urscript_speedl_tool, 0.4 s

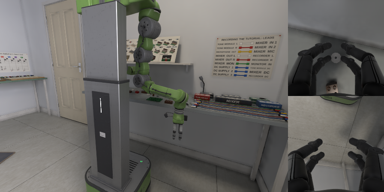R 224 448 780, 0 100 0, 23 0 97, 60, tips 18 -38 147, 18 38 147, -18 38 147, -18 -38 147. L 57 262 1585, 16 75 64, 97 0 -24, 19, tips 19 18 147, 18 -18 146, -18 -19 148, -18 19 148. Base. Camera 1107, 1 24 97, 100 -2 0

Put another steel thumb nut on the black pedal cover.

speedl(in_tool([0.000, 0.000, 0.000, 0.00, 0.00, 0.00]), a=5) # right
rq_move(134) # right
set_thumb([0.000, 0.000, 0.000]) # right
set_index([0.000, 0.000, 0.000]) # right
set_middle([0.000, 0.000, 0.000]) # right
set_ring([0.000, 0.000, 0.000]) # right
speedl(in_tool([0.002, 0.001, -0.001, -0.01, 0.02, 0.00]), a=5) # left
rq_move(215) # left
set_thumb([0.000, 0.000, 0.000]) # left
set_index([0.000, 0.000, 0.000]) # left
set_middle([0.000, 0.002, -0.002]) # left
set_ring([0.000, -0.003, -0.001]) # left
set_base([0.000, 0.000, 0.000])
